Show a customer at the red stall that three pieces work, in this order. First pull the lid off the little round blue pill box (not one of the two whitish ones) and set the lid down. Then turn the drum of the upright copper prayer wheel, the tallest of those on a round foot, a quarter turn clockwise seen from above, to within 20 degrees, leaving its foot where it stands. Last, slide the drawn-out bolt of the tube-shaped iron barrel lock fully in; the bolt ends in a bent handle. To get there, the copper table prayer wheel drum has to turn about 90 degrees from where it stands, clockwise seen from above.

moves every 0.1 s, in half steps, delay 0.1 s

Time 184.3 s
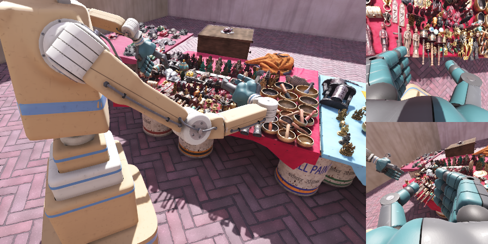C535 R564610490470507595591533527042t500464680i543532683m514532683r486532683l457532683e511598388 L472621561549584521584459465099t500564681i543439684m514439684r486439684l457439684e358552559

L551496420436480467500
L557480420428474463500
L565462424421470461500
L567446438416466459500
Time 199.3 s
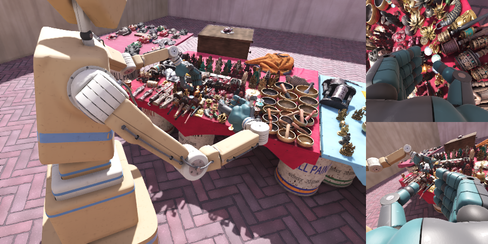C535 R564638490470507595591533527042t500464680i543532683m514532683r486532683l457532683e512634385 L528665602560579488433541439029t500529680i543475684m514475684r486475684l457475684e424614557

L499510496
L499510496
L497510497
L498508499500500500500
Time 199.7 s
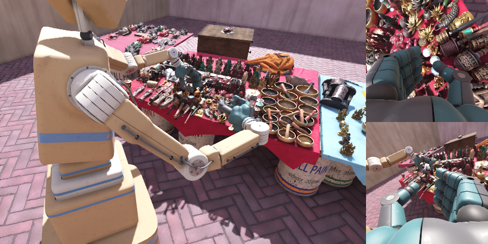C535 R564638490469507595591533527042t500464680i543532683m514532683r486532683l457532683e512634385 L528668602560578485432541439028t500529680i543475684m514475684r486475684l457475684e426614556

L497508497
L499508496
L497508497
L498502499
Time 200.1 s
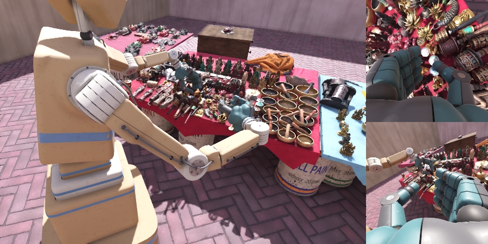C535 R564638490469507595591533527042t500464680i543532683m514532683r486532683l457532683e512634385 L528671602560578485432540439028t500529680i543475684m514475684r486475684l457475684e426615556

hold
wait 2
L497504497
L497514497
L497520497
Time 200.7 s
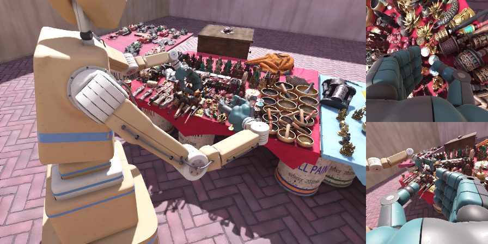C535 R564638490469507595591533527042t500464680i543532683m514532683r486532683l457532683e512634385 L528672602560579485432540439028t500529680i543475684m514475684r486475684l457475684e427615555

L499518498
L499516498
L499516496
L496518495
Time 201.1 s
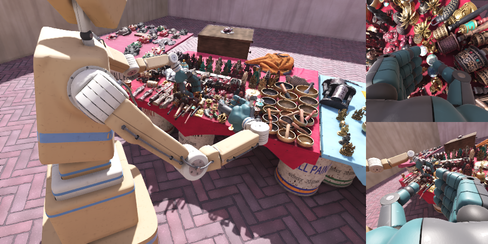C535 R564638490469507595591533527042t500464680i543532683m514532683r486532683l457532683e512634385 L528677603560578485432541439028t500529680i543475684m514475684r486475684l457475684e429616554

L498520494l500499500
L498518494
L498516494i500499500m500499500r500499500
hold
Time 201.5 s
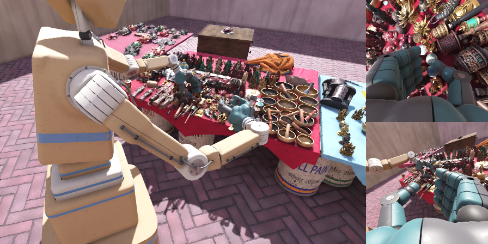C535 R564638490469506595591533527042t500464680i543532683m514532683r486532683l457532683e512634386 L528678603561578487433542439028t500529680i543475683m514475683r486475683l457475683e428617554

Ll500498500
hold
hold
hold
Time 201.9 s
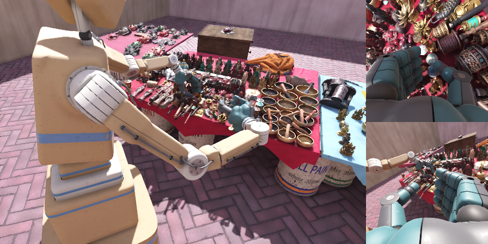C535 R564638490469506595591533527042t500464680i543532683m514532683r486532683l457532683e512634386 L528679603561578487433543440028t500529680i543475683m514475683r486475683l457475683e428617553

Ll500498501
Lr500499501
hold
L496506493
L496494493l500497501
L497482490494502502500
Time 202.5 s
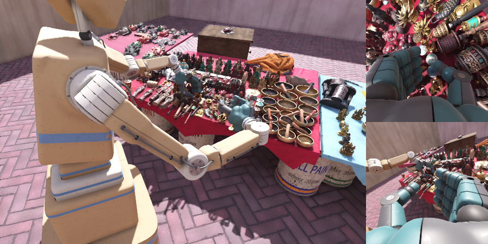C535 R564638490469507595591533527042t500464680i543532683m514532683r486532683l457532683e512634386 L528678603560579487432542439029t500529680i543474683m514474683r486474683l457474683e428617554

L496472489494504502500
L498470486490512503500
L498476480485520507500l500499500
L499486475483522507500l500501500
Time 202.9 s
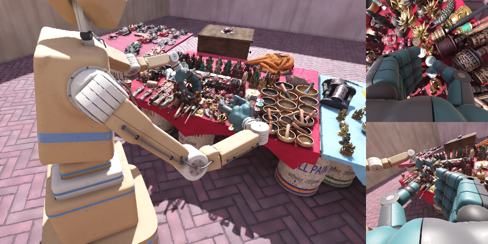C535 R564638490470507595591533527042t500464680i543532683m514532683r486532683l457532683e512634385 L528674600557579476426536443029t500529680i543474684m514474684r486474684l457474684e433612555

L497492478487518506500
L496492480493512504500
L494494481497506503500
hold
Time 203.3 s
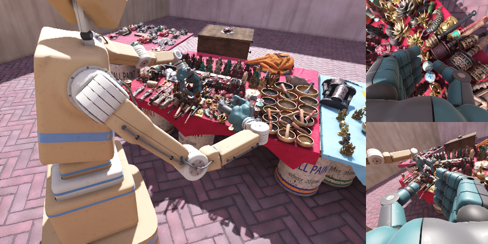C535 R564638490469506595591533527042t500464680i543532683m514532683r486532683l457532683e512634385 L528674597552578465420530448029t500529680i543474684m514474684r486474684l457474684e446601554

hold
L493494490
hold
hold
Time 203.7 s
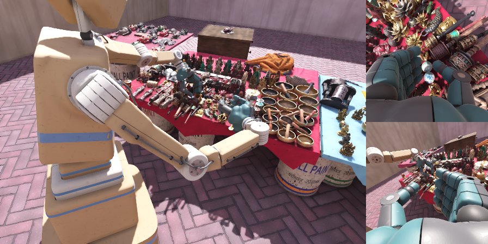C535 R564638490469507595591533527042t500464680i543532683m514532683r486532683l457532683e512634385 L528675597551579465420529448029t500529680i543474684m514474684r486474684l457474684e447601554

L494496495505496496500
L494500494508494493500
L493506490510496491500
L498504494509494489500
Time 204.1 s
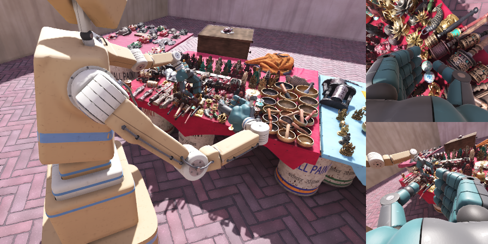C535 R564638490469507595591533527042t500464680i543532683m514532683r486532683l457532683e512634385 L528676597555578471422535448029t500529680i543474684m514474684r486474684l457474684e437611554

L502506499509492487500
L503504503505490488500
L504500505501490489500
L505500509500490492500
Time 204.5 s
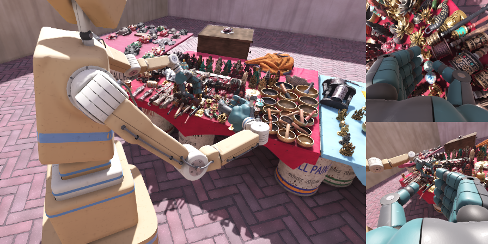C535 R564638490469506595591533527042t500464680i543532683m514532683r486532683l457532683e512634385 L529677598563575477429543444028t500529680i543475683m514475683r486475683l457475683e430616554

L505498511501492496500l500499500
L507498510501494498500r500499500
L507498508500496500500
L501494502501496502500
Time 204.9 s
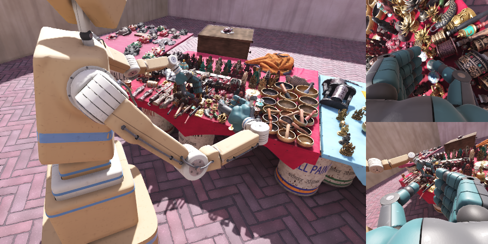C535 R564638490469507595591533527042t500464680i543532683m514532683r486532683l457532683e512634385 L531677600565573481432544441028t500529680i543475683m514475683r486475683l457475683e430616553

L492490494502496506500
L486484494502496508500
L484480496504496507500
L484484503504496507500
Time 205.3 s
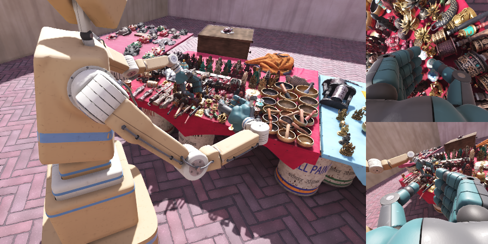C535 R564638490469506595591533527042t500464680i543532683m514532683r486532683l457532683e512634385 L529676600562577484432542440028t500529680i543474683m514474683r486474683l457474683e426617554

L487486504502496506500
L490488503501498504500
hold
hold
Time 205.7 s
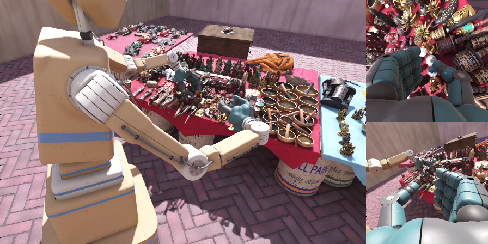C535 R564638490469507595591533527042t500464680i543532683m514532683r486532683l457532683e512634385 L527674601560579486432541439029t500529680i543474683m514474683r486474683l457474683e425617555

hold
L499502498
L502510499
L502514499
L500512500500500500500
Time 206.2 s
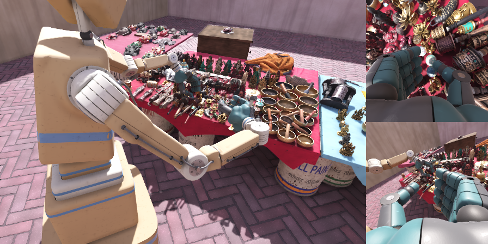C535 R564638490469507595591533527042t500464680i543532683m514532683r486532683l457532683e512634385 L528677601560579486432541439029t500529680i543474683m514474683r486474683l457474683e427617554

L498512501
L498510501
L498510499
L498508499
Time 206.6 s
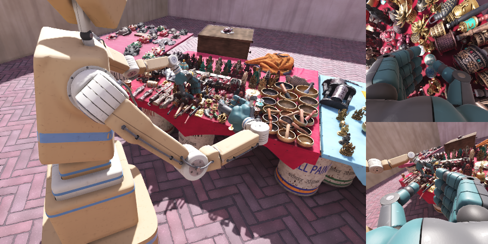C535 R564638490469507595591533527042t500464680i543532683m514532683r486532683l457532683e512634385 L528680602560579486432541439029t500529680i543474683m514474683r486474683l457474683e429617553

L499502496
hold
hold
hold
L497502497
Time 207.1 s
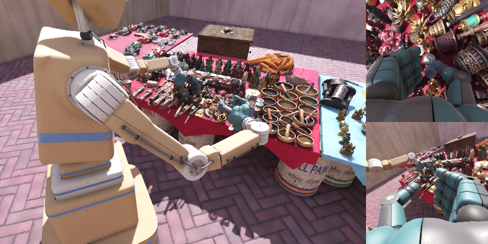C535 R564638490469507595591533527042t500464680i543532683m514532683r486532683l457532683e512634385 L528681602560579486432541439029t500529680i543474683m514474683r486474683l457474683e429617553

L497506497
L499508496
L499508496
L496510495
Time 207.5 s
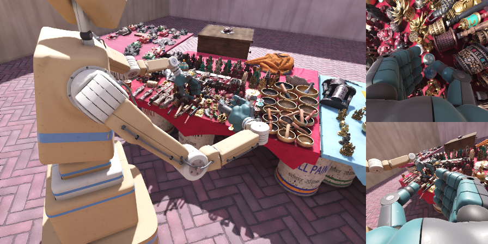C535 R564638490469506595591533527042t500464680i543532683m514532683r486532683l457532683e512634385 L528683602560579486432541439028t500528680i543474683m514474683r486474683l457474683e430617552

L496508495
L497504497t500501500
hold
Lt500502500
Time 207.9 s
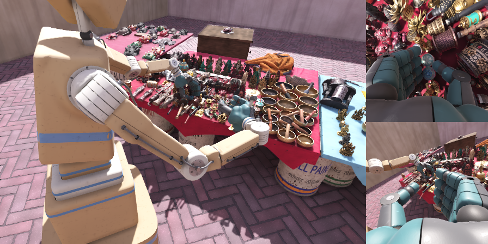C535 R564638490469506595591533527042t500464680i543532683m514532683r486532683l457532683e512634385 L528685602559579486432540439028t500528680i543474683m514474683r486474683l457474683e431618552

hold
Lt500498500i500502500m500502500r500502500l500502500
L495496497t500496500i500505500m500505500r500505500l500505500
hold
Lt500496500i500505500m500505500r500505500l500505500
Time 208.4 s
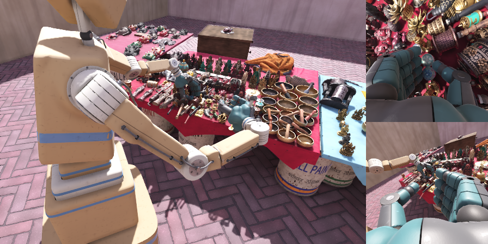C535 R564638490469507595591533527042t500464680i543532683m514532683r486532683l457532683e512634385 L528685602559579486432540439023t500526680i543477683m514477683r486477683l457477683e431618552

Lt500496500i500505500m500505500r500505500l500505500
Lt500501500i500505500m500505500r500505500l500500501
Li500505500m500505500r500505500l500499500
Li500505500m500505500r500499500
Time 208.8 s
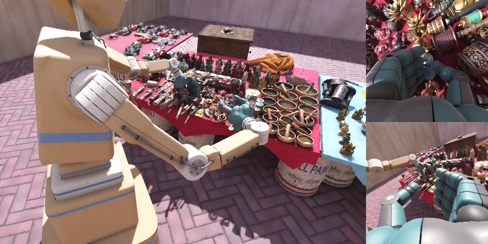C535 R564638490469506595591533527042t500464680i543532683m514532683r486532683l457532683e512634385 L528685602560579486432541439018t500525680i543481684m514481684r486481684l457481684e431618552

Li500506500m500506500r500499500
hold
hold
hold
Li500506499m500506499
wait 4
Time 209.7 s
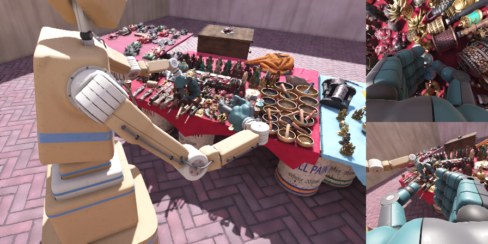C535 R564638490469507595591533527042t500464680i543532683m514532683r486532683l457532683e512634385 L528685602560579486432541439018t500526680i543482684m514482684r486482684l457482684e431618552

Lt500496499i500503499m500503499r500503499l500503499
Lt500491497i500505498m500505498r500505498l500505498
Lt500487496i500507498m500507498r500507498l500507498
Lr500506498l500506498
Lt500489496
hold
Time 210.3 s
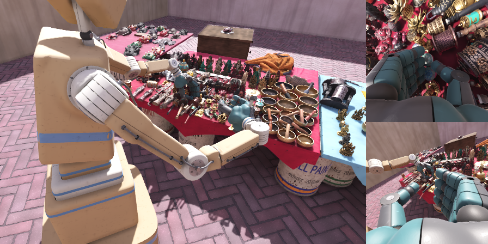C535 R564638490469506595591533527042t500464680i543532683m514532683r486532683l457532683e512634385 L528685602560579486432541439013t500524679i543484683m514484683r486484683l457484683e430618552

hold
hold
hold
L497486497
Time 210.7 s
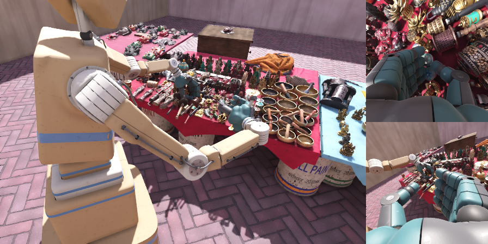C535 R564638490469507595591533527042t500464680i543532683m514532683r486532683l457532683e512634385 L528685602560579486432541439013t500523679i543484683m514484683r486484683l457484683e430618552

L497476497
L501468498t500492497i500504498m500504498r500504498l500504498
L503466497t500494499i500503499m500503499r500503499
L505464496l500504499
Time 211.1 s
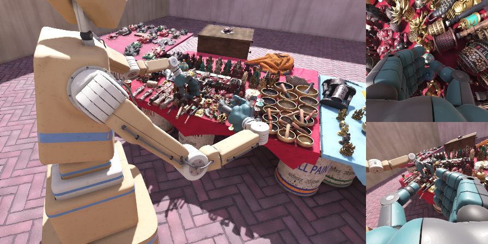C535 R564638490469506595591533527042t500464680i543532683m514532683r486532683l457532683e512634385 L528681602560579486432541439013t500523679i543484683m514484683r486484683l457484683e429617553

L505460496t500494498
L501454498
L499448496
L497442497
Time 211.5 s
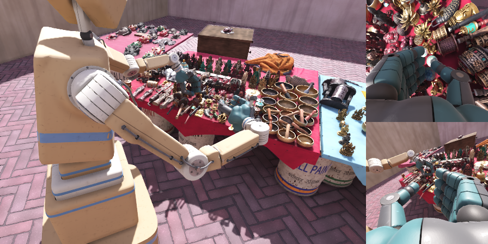C535 R564638490469506595591533527042t500464680i543532683m514532683r486532683l457532683e512634385 L529673602560579486432541439014t500524679i543484683m514484683r486484683l457484684e427616555

L499440498
L498446499t500492497i500504498m500504498r500504498
L499458498t500491497i500505498m500505498r500505498l500505498
L498476499t500490497
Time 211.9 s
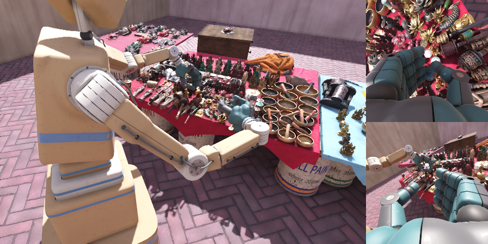C535 R564638490469506595591533527042t500464680i543532683m514532683r486532683l457532683e512634385 L529663602560579486432541439013t500523679i543484683m514484683r486484683l457484683e425613557

Li500505498m500505498r500505498l500505498
L499494496
hold
R498496501 L498494494499498498500
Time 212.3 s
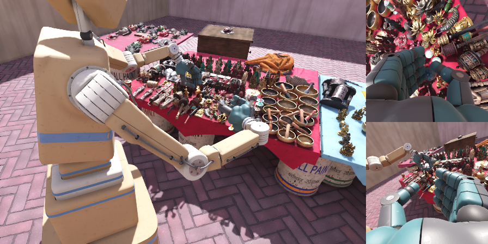C535 R564638490469507595591533527042t500464680i543532683m514532683r486532683l457532683e512634385 L529661602560579486432541439013t500523679i543484683m514484683r486484683l457484683e425612557

R492498515 L502486480497494497500
R483500534 L507476462491486492500
R474500558 L515464439488478487500
R468502573501500502500 L518458421485472484500
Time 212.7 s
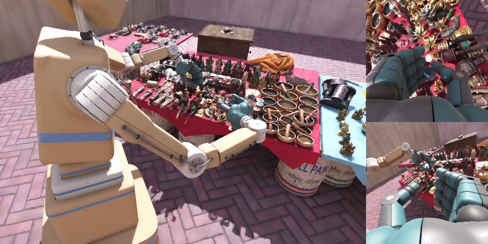C535 R561639498469506595590533527042t500464680i543532683m514532683r486532683l457532683e511634391 L531657594565575488441540430013t500523679i543484683m514484683r486484683l457484683e418616557

R469502576 L521450412483468480500
R472502567 L521450410482468481500
R476502560 L523450409482468481500
R478502553 L522450409482470481500
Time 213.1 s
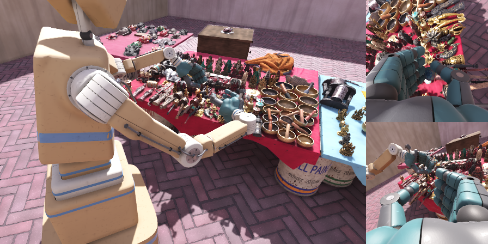C535 R555640513469506595590534528042t500464680i543532683m514532683r486532683l457532683e508633401 L536647576577564497465538414013t500523679i543484683m514484683r486484683l457484683e408624553

R481500546 L522450409482470481500
R481498541 L522450409482468481500
R484500536 L524452409482468481500
R486498529 L524452409482470481500
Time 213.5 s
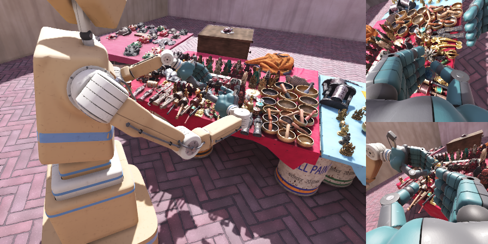C535 R552641523469506595590534527042t500464680i543532683m514532683r486532683l457532683e507630408 L541637557585553509492529405013t500523679i543484683m514484683r486484683l457484683e409635542

R492496515 L523452411483470480500
R495496504 L521454418486472481500
L518462436488476487500
L512474457491484490500
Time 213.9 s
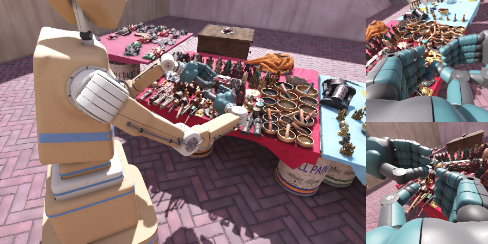C535 R551641525469506595590534527042t500464680i543532683m514532683r486532683l457532683e507630410 L546628540588543521515517403013t500523679i543484683m514484683r486484683l457484683e421649520

L506488477496492495500
Lt500492498i500504499m500504499r500504499
L499496498t500494498i500503499m500503499r500503499l500503499
hold
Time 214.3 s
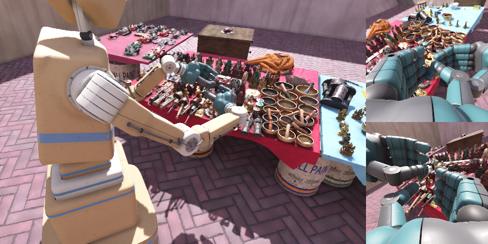C535 R551641525469506595590534527042t500464680i543532683m514532683r486532683l457532683e506630410 L547627538588541524519515403013t500523679i543484683m514484683r486484683l457484683e423651514

hold
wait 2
L501498496
hold
hold
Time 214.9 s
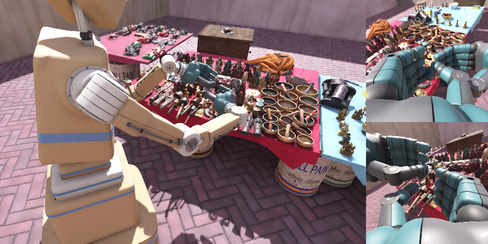C535 R551641525469506595590534527042t500464680i543532683m514532683r486532683l457532683e507630410 L547627537588541524519515403013t500524679i543484683m514484683r486484683l457484683e424651513

hold
R488496508496502499500t500502500
R481496518492506500500t500508498i500497499m500497499r500497499l500497499
R478494523489508499500t500502500i500499500m500499500r500499500l500499500
